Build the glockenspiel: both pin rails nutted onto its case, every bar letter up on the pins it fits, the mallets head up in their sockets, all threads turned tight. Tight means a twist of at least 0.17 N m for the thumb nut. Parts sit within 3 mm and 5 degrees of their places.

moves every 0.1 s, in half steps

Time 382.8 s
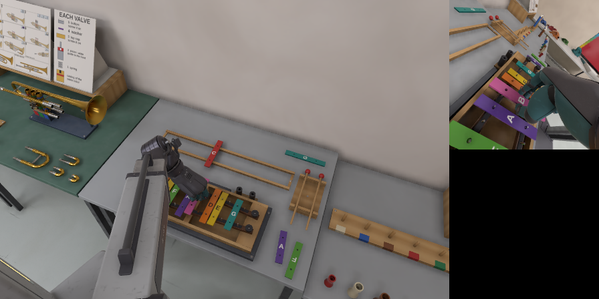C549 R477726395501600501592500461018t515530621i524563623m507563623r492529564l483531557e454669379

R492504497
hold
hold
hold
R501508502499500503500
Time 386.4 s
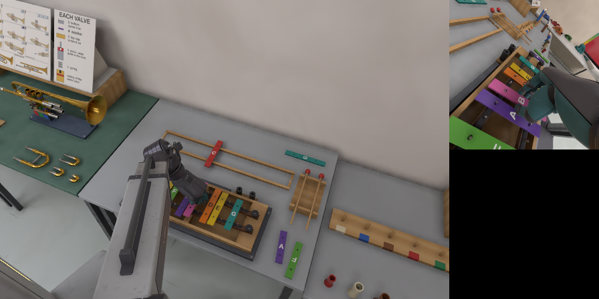C549 R477730395497600502592504460018t515530622i524562623m506563622r492529564l483531557e455672378

hold
hold
Rt502518493i498492498m500493497
hold
hold
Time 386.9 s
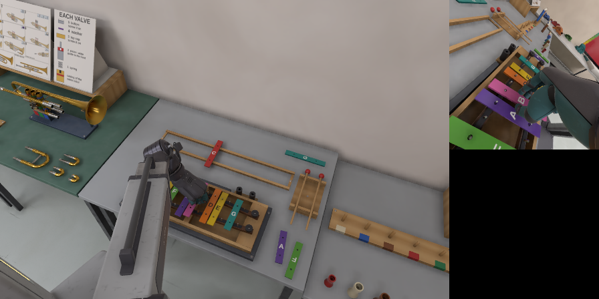C549 R477730395496600502592504460018t515530622i524563623m507563622r492529564l483531557e455672378

hold
R502496499504502498500
R502492499510502497500
R502490499512502497500
R500490500510502497500
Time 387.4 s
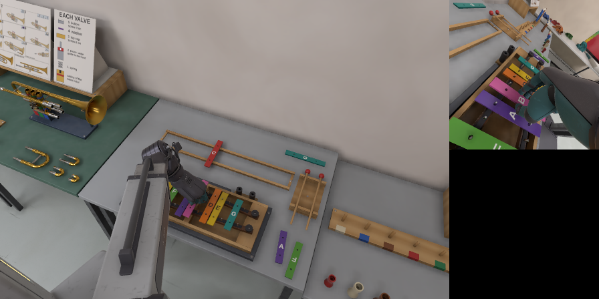C549 R477729395498600507591504460018t515530622i524563623m507564622r492529564l483531557e454671376

R501494502505502497500
hold
hold
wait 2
R503500501496500502500
R503500501493500503500
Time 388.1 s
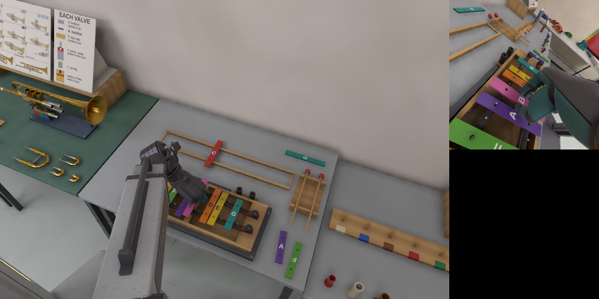C549 R477728395499600508591504459018t515530622i524563623m507564622r492529564l483531557e453670376

R504500503490498503500
R504500503492498502500
R503502501
R503506501498500501500
R503508501
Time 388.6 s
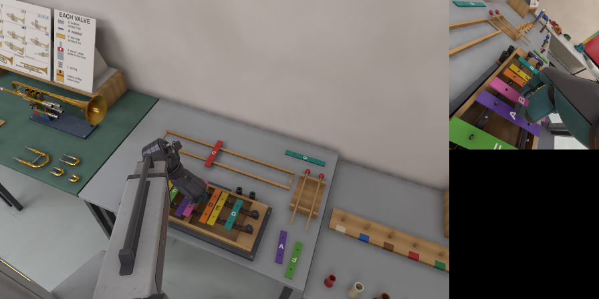C549 R477729396498600503591503460018t515530622i524563623m507564622r492529564l483531557e454671378

R503508501
R502506499
R502504499
hold
hold
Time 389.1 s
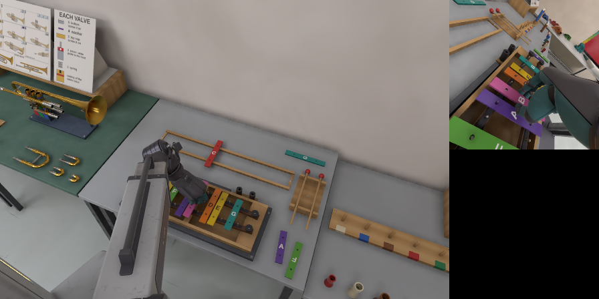C549 R477730396498600503591503460018t515531621i524563623m507564622r492529564l483531557e454672378

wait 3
R503502501t501509498i499495499m500496499r500500499
Rt501500500i500499500m500499500r499500500
Rt500499500i500501500m500501500r499500500
Rt500499500r500500499
Rt500499500i500501500m500501500r501500500
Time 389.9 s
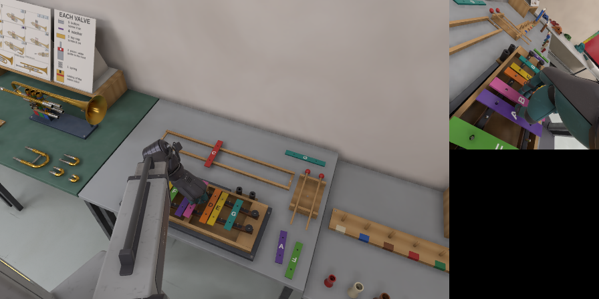C549 R477730396498600503591503459021t515529621i524565623m507565623r492529565l483531557e454672378

Rt500498500i500501500
Rt500496500i500503500m500503500
Rm500502499
Rt500496500
hold
Ri500500499
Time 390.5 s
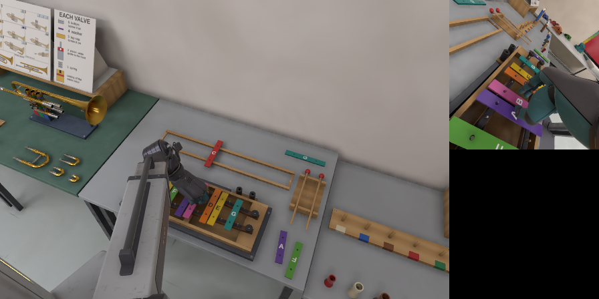C549 R477731396498600503591503459026t515526621i524568624m507568622r493529565l483531557e454672378

Rt500498501
hold
hold
hold
R508486503t500501501i500499500m499498501r498503513l499501514
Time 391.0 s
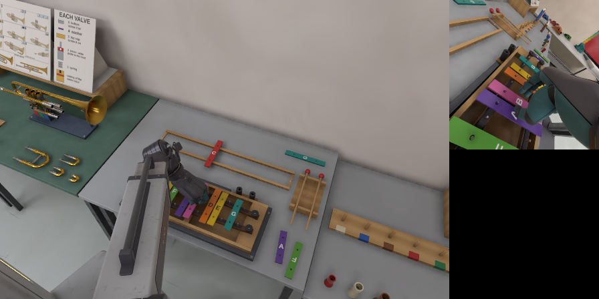C549 R477730396498600503591503460027t515526621i524568623m507568622r493529566l483531558e454672378

R520472510500498500500t500503501i500498501m499497501
R548476526500492500500t500505500m500496500
R576488543500488500500t500505500i500496500m500497500
R596498552500480500500t500506498m500497499r500500499l501501501
R599506554502470499500t500501500m500499500r500500499l500501501
